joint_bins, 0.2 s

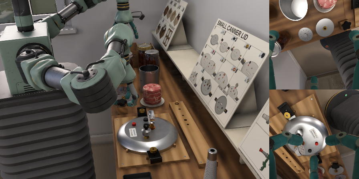R joints 99 69 -81 137 -118 124 91, 324 -305 202, 1 0 -100, -41 91 -1, 47, tips 0 -32 132, 28 16 132, -27 16 132. L joints 114 35 -91 102 -110 122 -64, 459 160 299, 0 0 -100, 0 -100 0, 142, tips 0 82 147, 71 -41 147, -71 -41 147. Torso joints 402. Base. Camera 129 -1177 673, 24 87 -43, 96 -29 -5

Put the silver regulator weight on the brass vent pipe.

128 129 132 132 130 128 137 85 128 128 128 128 128 128 128 128 128 128 128 128 128 128 128 128 255 128 128 128 128 128 128 128 128 128 128 128 128 128
